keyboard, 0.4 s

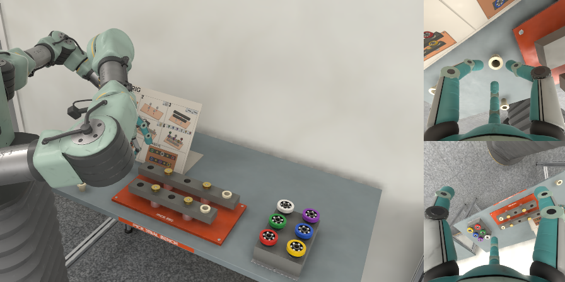R -191 525 814, 0 100 0, -7 0 100, 142, tips 0 -82 147, 71 41 147, -71 41 147. L -279 894 1341, 0 100 0, 89 0 -46, 46, tips 0 32 146, 27 -15 146, -27 -15 146. Base. Camera 971, 3 52 86, 100 -6 0

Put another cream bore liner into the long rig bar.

L> d1 f14 s2
